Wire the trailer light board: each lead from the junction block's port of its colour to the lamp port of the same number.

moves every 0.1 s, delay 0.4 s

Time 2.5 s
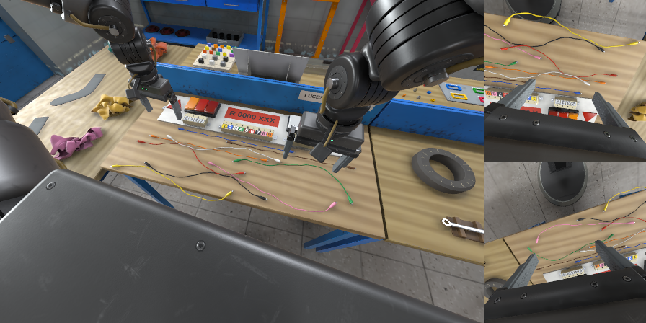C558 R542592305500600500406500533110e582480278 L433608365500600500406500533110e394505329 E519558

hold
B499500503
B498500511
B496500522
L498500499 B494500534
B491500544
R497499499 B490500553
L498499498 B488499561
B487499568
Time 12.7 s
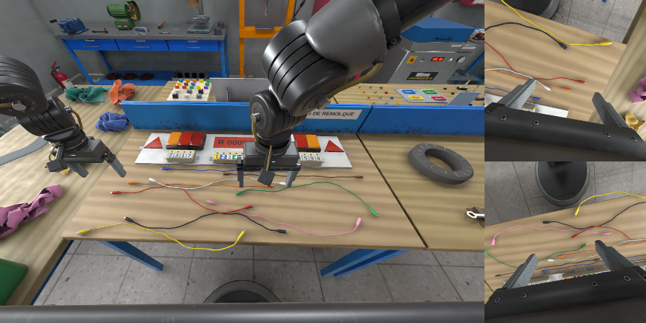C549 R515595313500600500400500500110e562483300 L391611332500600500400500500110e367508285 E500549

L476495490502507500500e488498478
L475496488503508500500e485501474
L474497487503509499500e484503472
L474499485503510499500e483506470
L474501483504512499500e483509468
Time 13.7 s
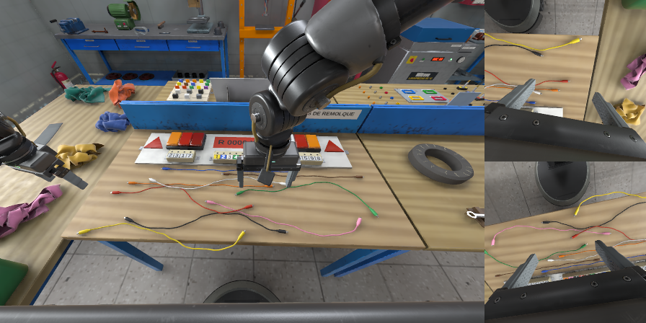C549 R515595313500600500400500500110e562483300 L369608322504599509403501526110e355510263 E500549

L500520487507522495500e486532474
L506522491508524494500e487537478
L513523495509525494500e489541483
L519523500510527493500e491544489
L526523506512529493500e493544495
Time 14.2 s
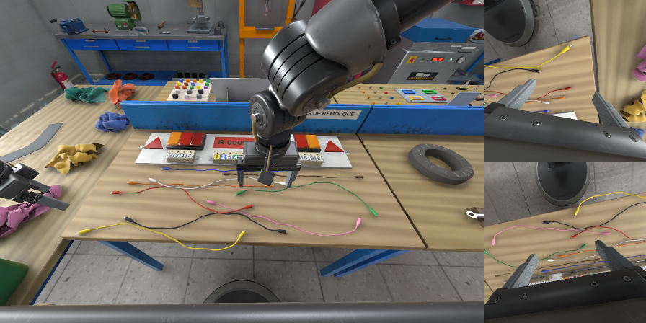C548 R515595313500600500400500500110e562483300 L363615313515598515416505554110e346522247 E500549

L531521511514531493500e495545502
L538519515516533494500
L544515519518534495500e500542516
L547513521519535495500e504538521
L552508525521537496500e507536529
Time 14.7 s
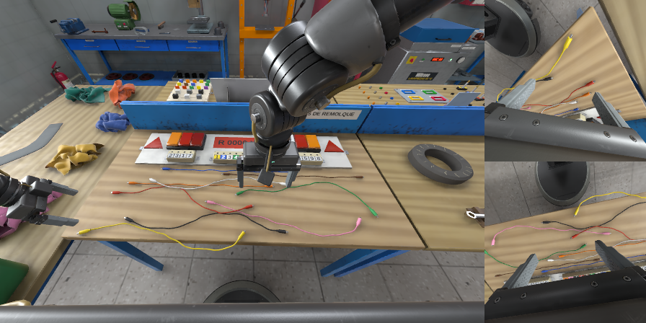C548 R515595313500600500400500500110e562483301 L372627313535591521450500587110e341542240 E500549

L555504526522538497500e510532536
L556500526523538498500e512524540
R501500500 L556496525524539499500e514517544
L555494523524540501500e517511547
L553494520525541502500e519504549
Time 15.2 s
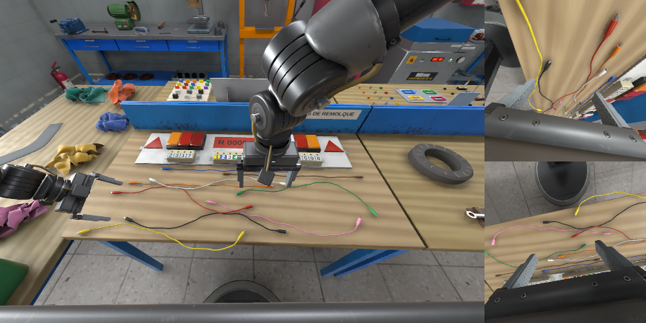C548 R515595313500600500400500500110e562483300 L396634323556580520509470595110e342564249 E500549

L549496516524541504500e521498548
L544499511524542507500e523493548
L537502507523542509500e525487547
L529506504522543511500e526482544
L519508502520542513500e527477542
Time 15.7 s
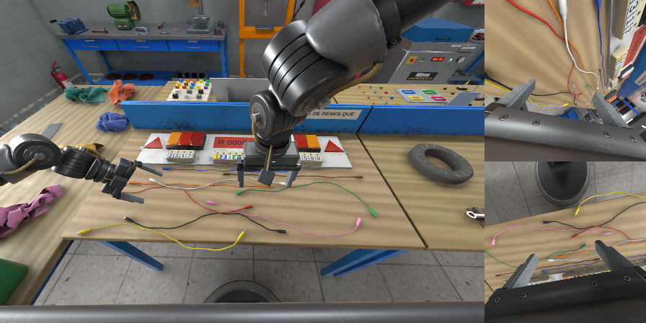C548 R515595313500600500400500500110e562483300 L423632335567574508563439548110e350572271 E500549

L510508502518541514500e527472538
L501506503516540515500e527469533
L494504505515538515500e525468529
L488501507513536516500e525467525
L483498509511534516500e525466521
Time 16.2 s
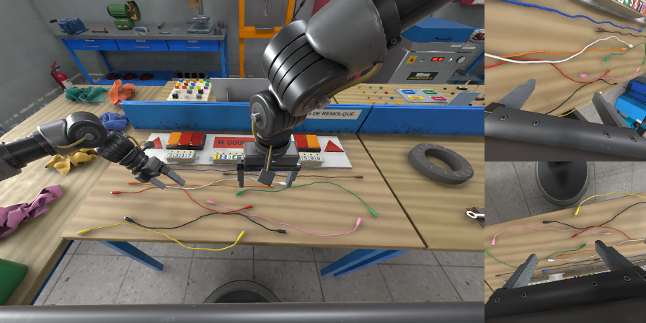C549 R515595313500600500400500500110e562483300 L438634338551585492580449469110e363565294 E500549

L479495511509532516500e525467518
R500500500 L477492511507529516500e522469514
L476490511506526515500e520470510
L476487512505523514500e520469508
L477486511504520513500e518473506
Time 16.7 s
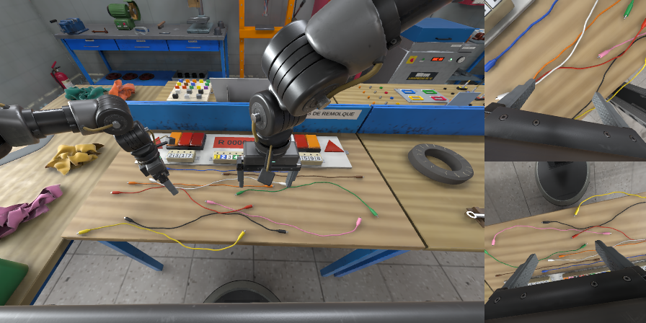C549 R515595313500600500400500500110e562483300 L433635341520597490551481416110e376549308 E500549

L478486510503518512500e515477504
L481487509502515511500e513481503
L483488508501511509500e511484502
L487490506501508507500e509487501
L491493504500506505500
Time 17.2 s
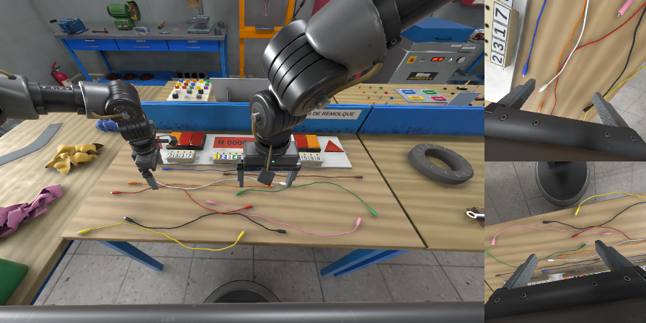C548 R515595313500600500400500500110e562483300 L422629347493600497514498401110e386533313 E500549

L495495502500504503500
hold
L499500500
hold
hold
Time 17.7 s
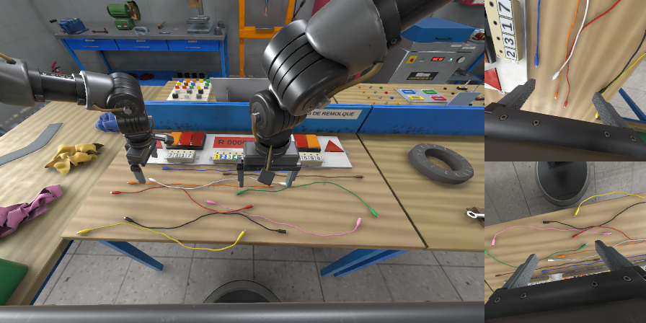C548 R515595313500600500400500500110e562483300 L415624350480598500497500400110e391525314 E500549

hold
R505503505500504500460 L500501502500500500460
R511508513501509499460 L500503505500500500460
R520516525502518498460 L500507509500500500460
R529523536503526497460e517525523 L500511513500500500460
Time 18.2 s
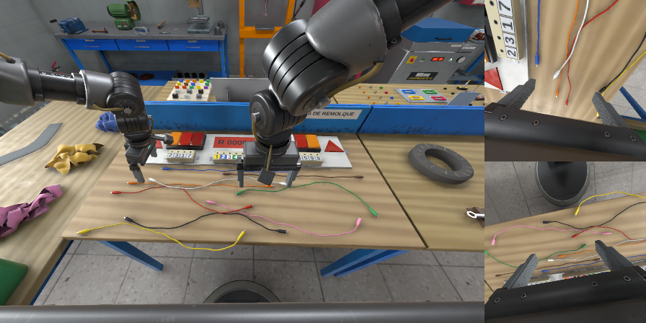C549 R515595313500600500400500500110e562483300 L414624350479598501496500400110e391525314 E500549

R536528545503532497460e528539533 L499514516500500500460
R540531549504535497460e534549535 L499515518500500501460
R541532550504536496463e531549530 L500514518500500501460
R542533550504537496500e527551526 L500514518501500500468
R541531549504536496500e523550522 L499513518e508516507
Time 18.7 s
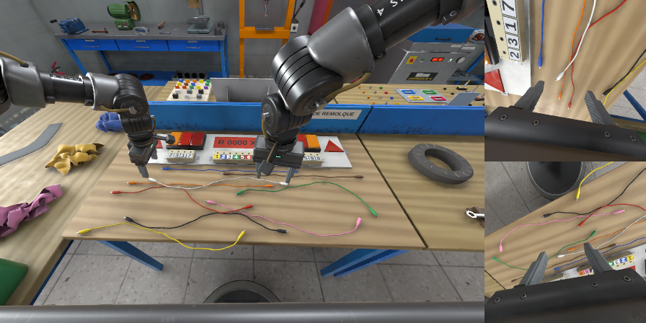C548 R524602324504600502404503528063e566488306 L414627355480598501496500400072e393527316 E500549

R540533549505537495500e515546518 L497515517e507520507
R539535548505536495500e509548516 L498515517e509520507
R537539546505536496500e504548514 L498515518
R532543539504534496500 L499513517500501500500
R524543530504530497500 L500511514
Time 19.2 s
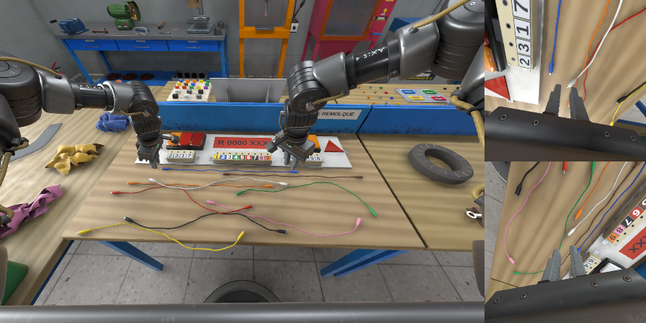C548 R545618349512599503439505579019e581513320 L413635364479598501497500400018e398534320 E500549

R513535517503522497500 L499508510
R504524506503514498500 L499506506
R499512501502507499500 L499502503
hold
hold
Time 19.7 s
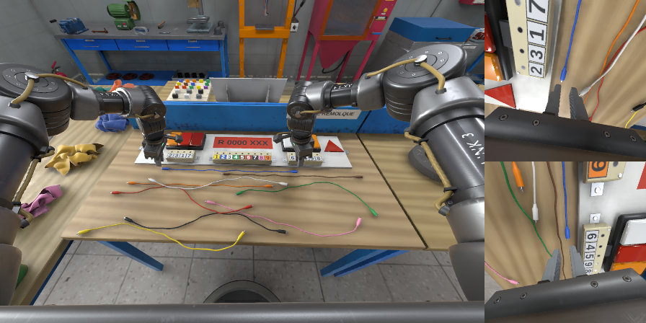C549 R561638367519598500493502600019e581536327 L413642372479598501496500400018e403542323 E500549

hold
L500500500
R499502500 L501502500
R497505500 L502506500
R495511501 L504512499500499500500
R493518502500501500500 L505519499
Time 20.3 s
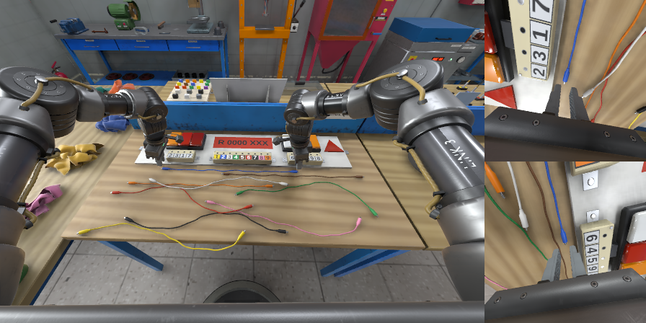C548 R561643368521598500502500600019e579543328 L412643373479598501496500400018e405544324 E500549

R493521501 L505521500e504518503
R496518500 L503518500e501519502
R499513500 L501513500
R501510500 L500510499
R500508499 L500507499
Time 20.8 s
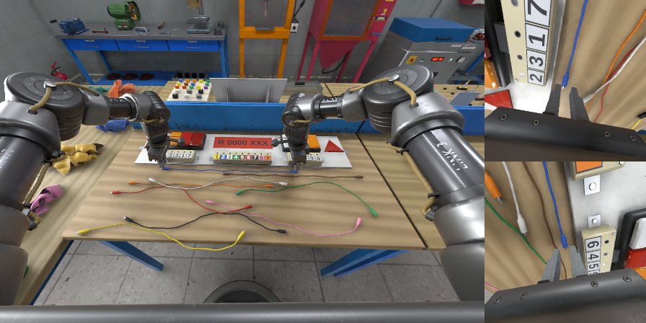C548 R559647369521598499502500600019e577546329 L414647373479598501497500400018e407547325 E500549

R500506500 L500506499
hold
L500503500
hold
hold
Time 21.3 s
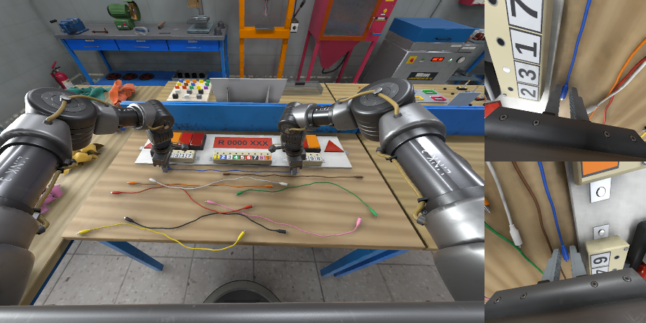C548 R558654369521598499503500600019e575551329 L415654373479598501497500400018e408554325 E500549

R500502500500500500481 L500502500500500500482
R500501500
hold
hold
hold
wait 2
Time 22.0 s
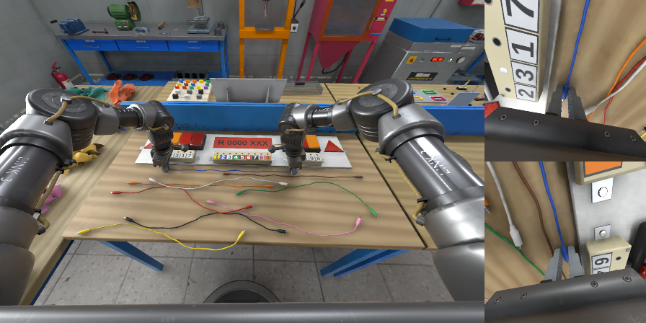C548 R558654369521598499503500600011e575552330 L415654373479598501497500400011e407554326 E500549

R500494502 L500498502
R498485502501501501500 L500494502
R491471500505504505500 L500486501
R482461498509508510500 L500480498502498498500
R474458497513513515500 L500477498507492492500
R468461498515516518500 L501477499513486485500
R463473498515516519500 L500479499516483481500
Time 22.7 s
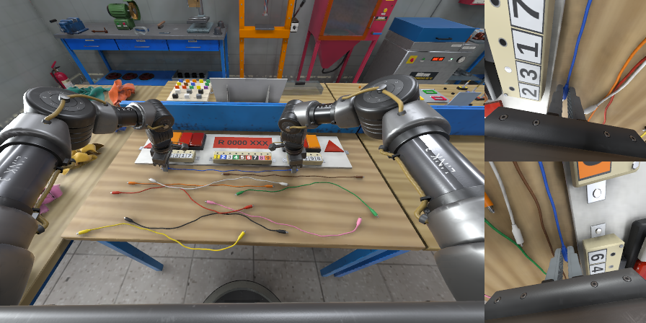C549 R558651369520598500504499600010e576549329 L415653373479598501497500400010e407553325 E500549

R459483499515514518500 L500480500519481479500
R460493498514513516500 L501482500519481478500
R460496499514514516500 L502482499519481478500
R460498498514514516500 L502482498519480478500
R460497498514514516500 L502482497520480478500
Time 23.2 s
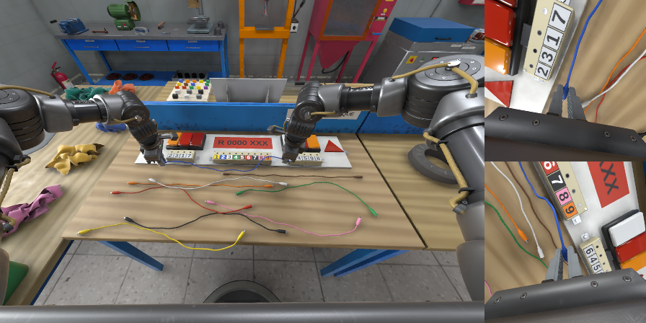C548 R542633368496597522530480593010e592539325 L415642373497599517518517403010e389547317 E500549

R460498498514513516500e489518504 L504484496520481478500
R459498498514513517500e484518506 L505487497520481478500
R459498498515513516500e477522506 L506492505520480478500
R460497498515514516500e472526506 L504497514519480478500
R460498499514514516500e467528505 L503501518519481479500
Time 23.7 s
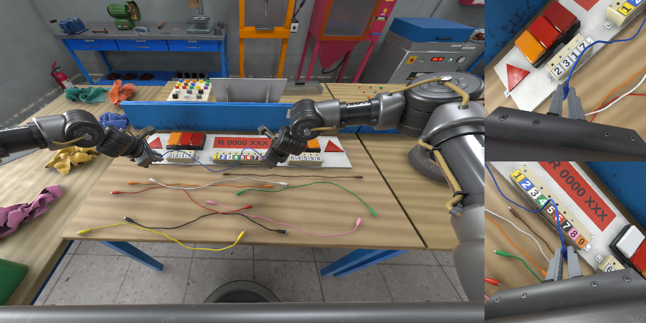C548 R522631368479585548558471576010e593546325 L416633372521583552558532425010e363552296 E500549

R460498500514514516500 L502503519520481479500
R459497501515514516500 L501503519520480479500
R459497504516514516500 L501503519520480480500
R461500516517516518500 L502504521517484483500
R466503529518517520500 L502505523512488488500
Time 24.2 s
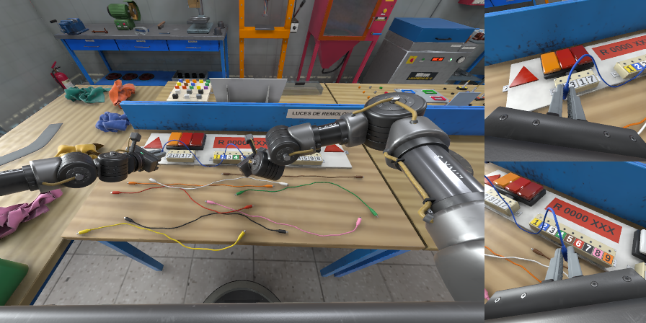C549 R501630367473563573581475552010e581557328 L418630377523552583589523461010e355565283 E500549

R476504538516515518500 L502505523507493493500
R486503540513512514500 L503506519
R495502535508507508500 L503506513
R498503528 L503507509e507501508
R499507519 L502507504
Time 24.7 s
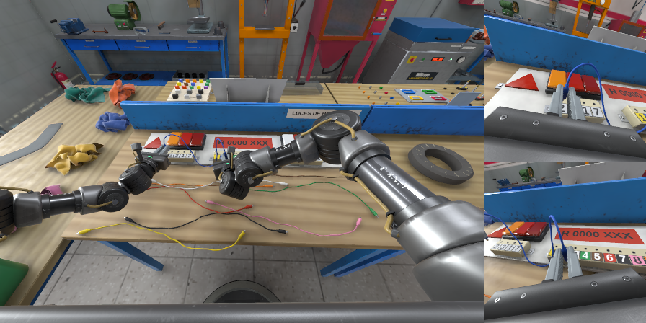C549 R482631375481531593597492522010e557568328 L418631387508522597600501491010e363585287 E500549

R499510512 L501506502
R500509505 L500505500
R501506502 L500503500
hold
hold
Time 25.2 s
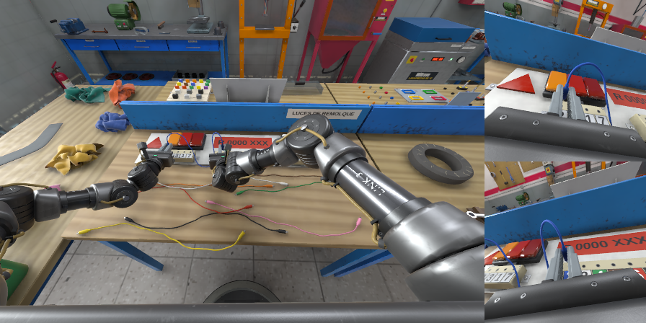C549 R479633389487520597599500513010e542569325 L419634392508521598600500492010e368588291 E500549

hold
hold
R500504500 L501505500
R500509500 L501509500
R500511500 L501511500
R500511501499500500500 L500511500499500500500
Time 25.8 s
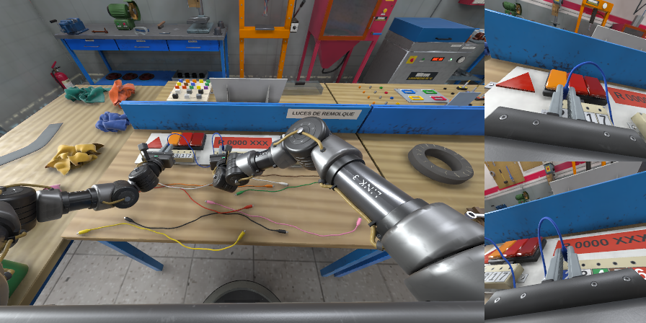C549 R479635390487521597599500514010e541571325 L419635393508521598600500492010e369589291 E500549

R500512501498500500500 L500513500498500501500
R500516500497500499500 L501516500497500501500
R500516501 L501516501
hold
hold
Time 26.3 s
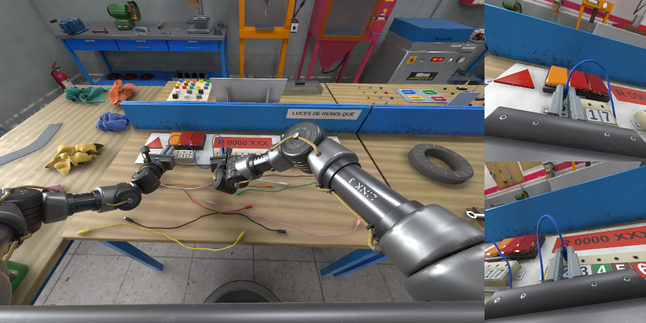C548 R479639391487520597599500513010e540573324 L419639393508521598600500492010e370591292 E500549

hold
R500514501496499500500 L501515501496501500500
R499518501 L501518501
L501519501
R499517501 L501518501
R500510501496499499500e508503502 L501511501497501500500
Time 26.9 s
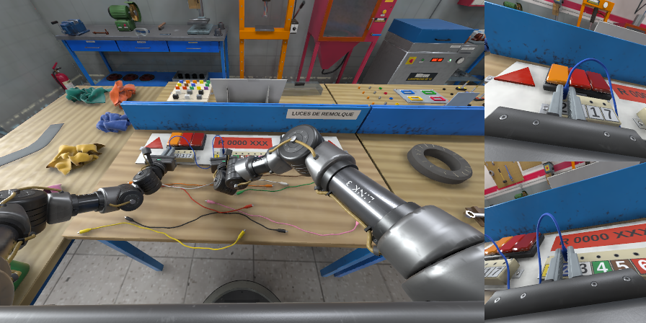C548 R479641391487520597599500513010e538575324 L419641394507520598600500493010e372593293 E500549

R500503501498499499500 L501504500498501500500
R500501500 L501502500
hold
L501502500499500500500
hold
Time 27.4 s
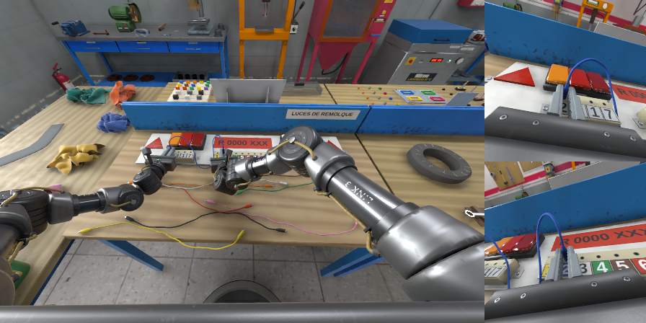C548 R479641392487520597599500513010e539575325 L419641394507520598600500493010e372593294 E500549

hold
R500501500500500500510 L501502500500500500510
R500501500500500500507 L501502500500500500507
hold
hold
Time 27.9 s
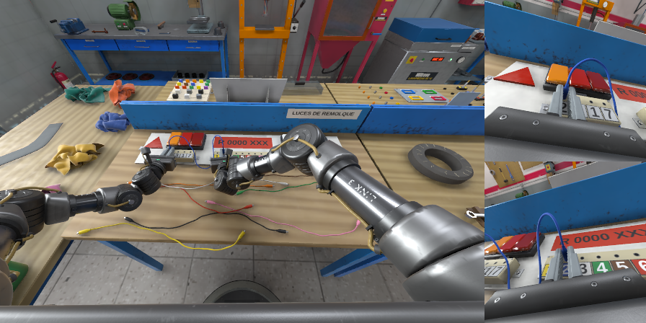C548 R479640390486521597599500514010e540574324 L419640393508521598600500492010e371592292 E500549

R501499496 L500499498
R502497489 L500498494
R504495477496498497500 L499497487498502502500
R508491464489493491500 L499496480496506506500
R510485457484489486500 L498494477493511512500
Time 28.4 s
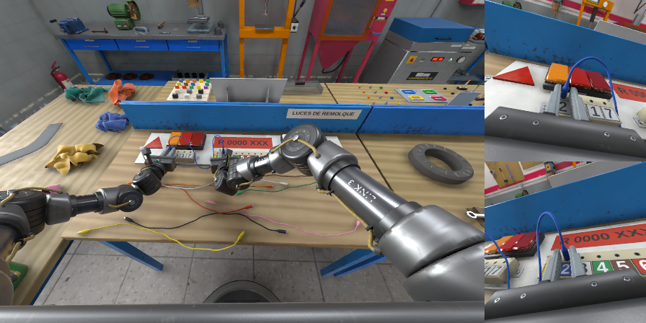C549 R479641390486521597599500514017e540574323 L419641392508521598600500492017e371593291 E500549

R512480459483486484500 L499493477490518518500
R513480465483486485500 L499492479487521522500e474453490
R515481470484487486500 L498493481486522523500e479453493
R520484475485488486500e521517496 L497493482486521522500e486457495
R528488479484487485500e515487502 L497491482486522523500
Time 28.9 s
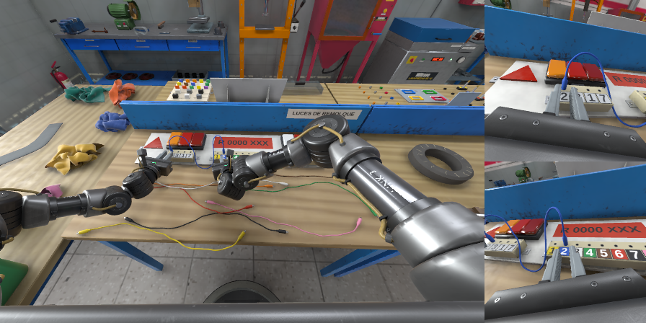C548 R483636375481538591596490525017e552571327 L419639384515529595598510482017e365588287 E500549

R535492484484488484500e517460508 L496490481485523524500
R540497488483488483500e523450508 L496489481484524525500
R543502491482487483500e527449504 L496489481484524525500
R543503493481487484500e527452501 L495490482484523525500
R543503494481487484500e522458499 L492493482484523525500
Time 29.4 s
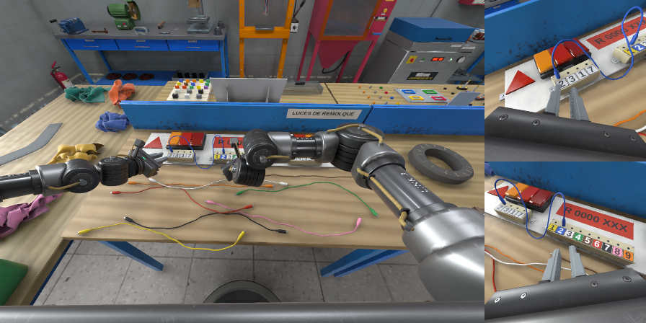C549 R493628361475566571583478551017e570575327 L418635375530557576574537443017e356566284 E500549

R542504494482487484500e517468497 L488497482485523525500
R541506494482487484500e510472497 L486501484485523525500
R541508494483487484500e504479498 L485506487485523525500
R541509495483487484500e498483499 L484510490484523526500
R541512494482487484500e491484500 L484513493484523526500
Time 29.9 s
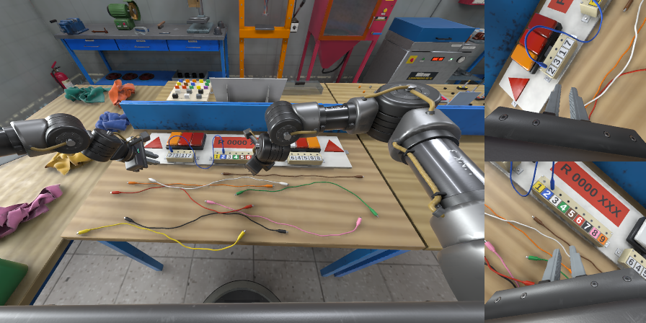C549 R513629357484589542562476574017e582552328 L414631365524586545526539412017e358549290 E500549

R541514494482487484500e484485501 L485515495485522524500
R541517494482487484500e479489502 L486518496488519520500
R538520495484488485500e478499503 L488520496491514515500
R525520497490493491500 L493517497495507508500
R511517498496497496500 L498511499
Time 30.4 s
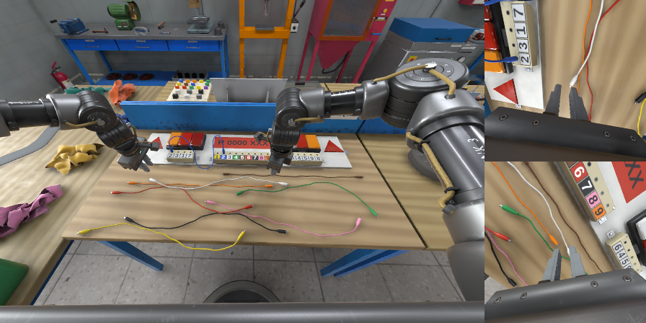C549 R534634354504599511538488592017e584541327 L407635359496598517476515404017e373539305 E500549

R503510499 L500505500
hold
hold
hold
R498504500 L502505499500501500500
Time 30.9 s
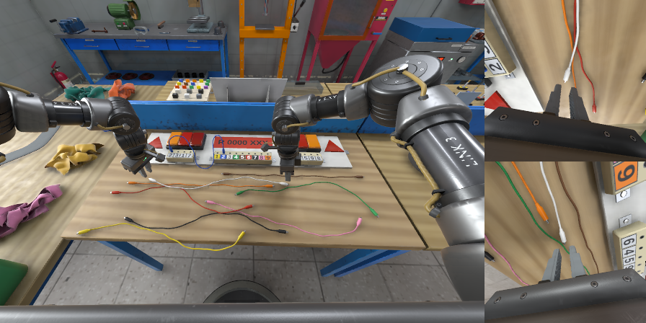C549 R547642352520598494524501597017e577541328 L403643358481598508459499409017e384540313 E500549

R497508501 L504509498
R495514501 L507516498500502500500
R493517502 L507520498501502500500
R495516501 L505519499
R498512501 L502514500500501500500
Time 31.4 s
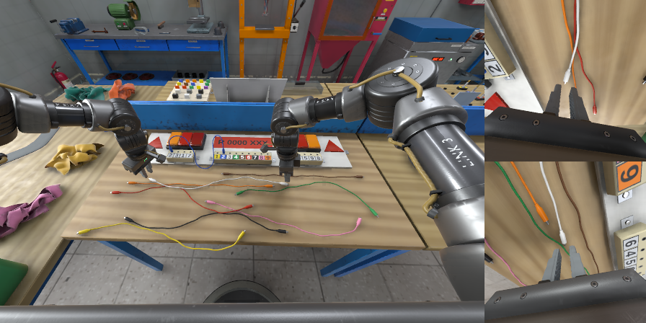C548 R546644352520598495524500597017e576542329 L403644358481598508458500409017e384541314 E500549

R500509500 L501507502
R500507500 L502503504
R500504502 L504501506
R501503504 L504501506
R501504503 L502502505
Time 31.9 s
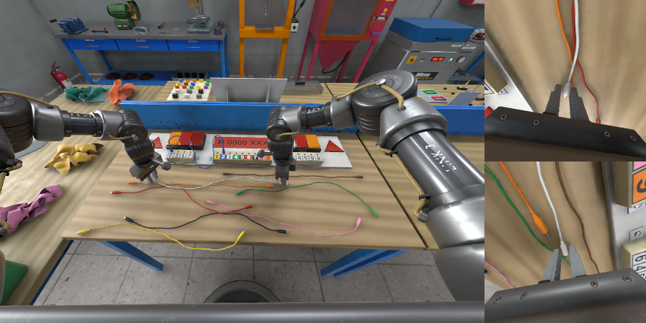C549 R544651353520598495524500597017e572548329 L406652358481598509456500410017e387547316 E500549

R501505502 L501504503
R500504500 L501505501
R500503500 L500504500
hold
hold
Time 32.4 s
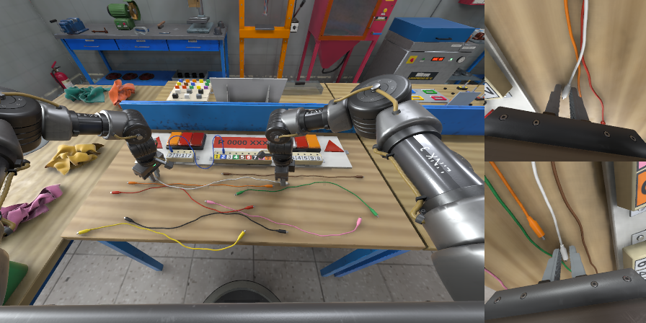C549 R545654354520598495524500597017e571550330 L407653360481598509456500410017e389548317 E500549

hold
R500502500500500500483 L500502500500500500483
hold
hold
hold
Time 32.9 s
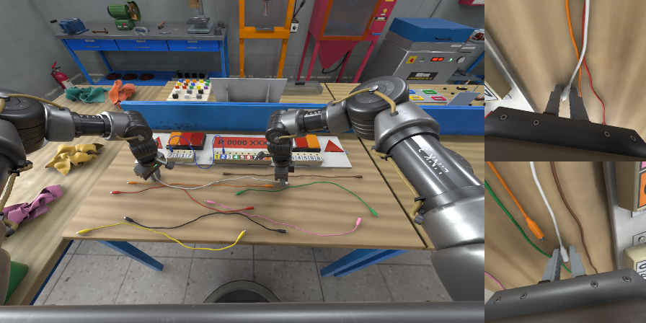C548 R545654354520598495524500597017e571550330 L407654361481598509456500410017e389549318 E500549

hold
hold
hold
R500495501 L500497501
R499486501501500501500 L500491501
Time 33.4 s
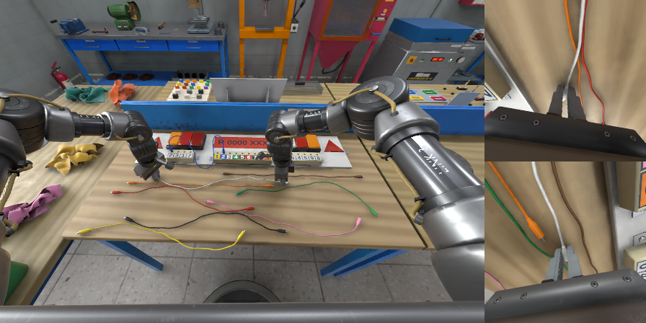C548 R544654354520598495524500597010e571550330 L407654361481598509456500410010e389549318 E500549

R494471502505504505500 L501481501502497497500
R488462501510508509500 L503474500504494493500
R483460502514511512500 L503471500508487486500
R480467503516512514500 L504474500511482481500
R476475505517513515500 L503478502513478477500
R472482506516513515500 L505480503513478476500
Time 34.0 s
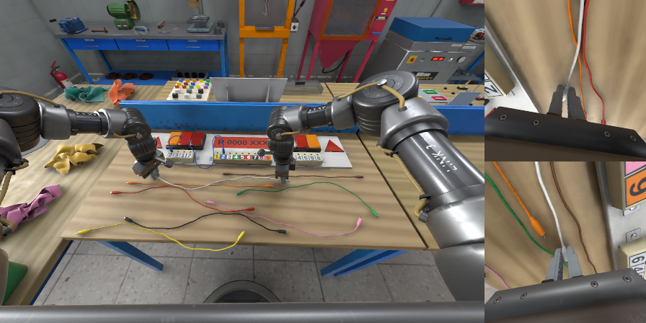C549 R544649354518598497525498597010e574546329 L407651360482598510457501410010e388546316 E500549

R469488507516512515500 L509481504513478476500
R467493507516512515500e500506501 L513482506514478476500
R467497507516512515500 L515485507514478477500
R467498507516512514500 L517488508514478477500
R466498507516512514500 L518492509514478476500
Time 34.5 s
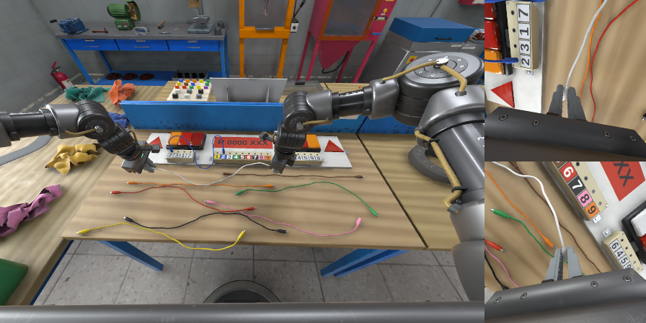C548 R533633357497597523547481586010e588539326 L409638361508596526491527404010e368544301 E500549

R466498507517512515500 L519494511514478476500
R466497507517512515500 L518496514514478476500e493524488
R467498507516513514500 L517497516514478476500e499525495
R467498508516513514500 L513500518514478477500e503531499
R468498509517512514500 L510501520514478477500e508535504
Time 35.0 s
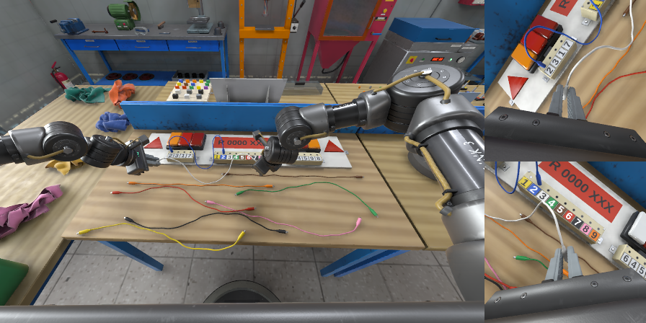C548 R516632360482584551570475567010e584545328 L417631365529579555541542419010e356553286 E500549

R469498513517512514500 L507502521514478477500e513540507
R471499517517512514500 L506502522514478477500
R476501524517513515500 L504503523514478477500
R482503530517513516500 L503504524514479479500
R488504536517513515500 L503505525510484485500
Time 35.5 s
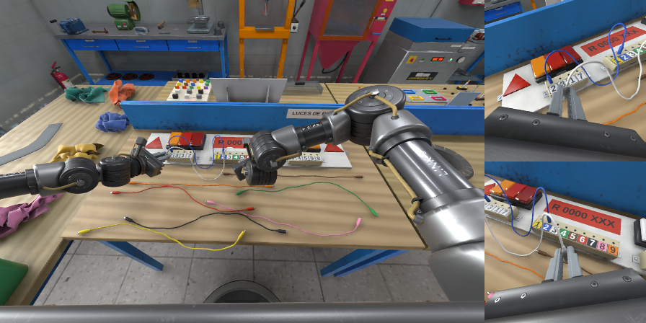C548 R499630364478560576588479543010e569556330 L424630373528550582582531453010e356567284 E500549

R493504538515511512500 L503506525506491492500
R496504534509507508500 L503506522
R498504527 L503507516
R500507519501500500500 L502508509
R500509511 L502508504
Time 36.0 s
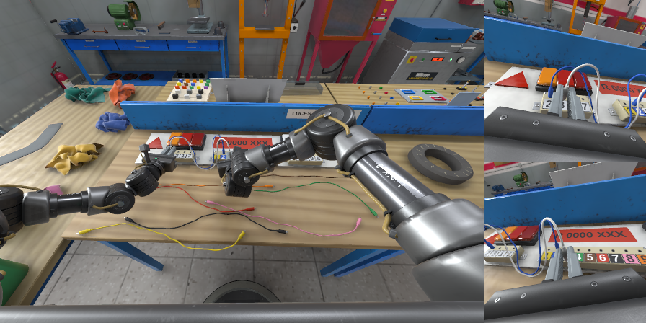C549 R488631377485530594598494517010e551565328 L426631385510523597599503489010e367588290 E500549

R500509505 L500507501
R500506501 L500504500
R501503500
L501500500
hold
